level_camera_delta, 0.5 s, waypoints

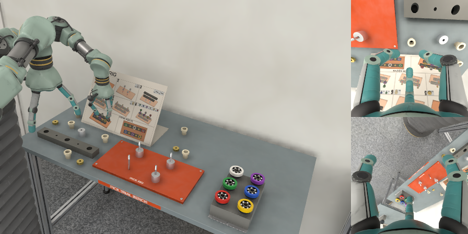R -338 525 850, 0 100 0, 24 0 97, 142, tips 0 -82 147, 71 41 147, -71 41 147. L -274 800 1330, 1 100 0, -100 1 -9, 48, tips 0 32 146, 28 -16 146, -28 -16 146. Base. Camera 971, 3 52 86, 100 -6 0

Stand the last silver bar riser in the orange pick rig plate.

R500501500 L390553547500467501499t500500500i500500500m500500500 B500500500
